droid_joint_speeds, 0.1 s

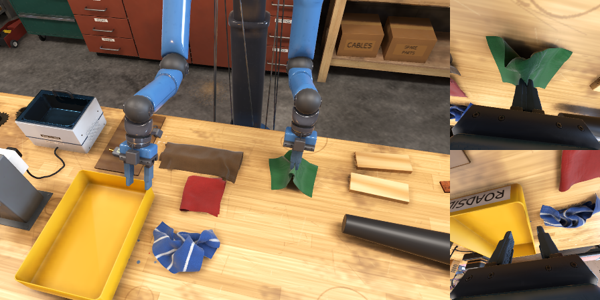R joints 0 32 82 -3 -84 5, 720 -232 1016, 50 -6 -87, 10 100 -1, 48. L joints 3 8 108 3 -96 -7, 544 225 945, 34 -4 -94, 9 100 -1, 4. Torso joints 739. Camera 1181 131 1799, -61 -13 -78, -16 99 -4

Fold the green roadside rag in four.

[0.00, 0.00, -0.01, 0.00, 0.00, 0.00, 0.49, 0.01, 0.15, 0.18, 0.00, -0.34, 0.01, 0.98, 0.000]
